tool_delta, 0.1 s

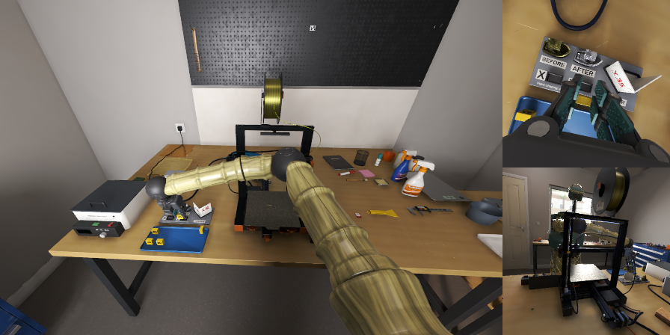R -340 619 624, 2 91 40, 100 0 -5, 25. Base. Camera 696, 0 52 86, 100 0 0

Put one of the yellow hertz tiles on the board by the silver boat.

R512500518500500500493 B500500500
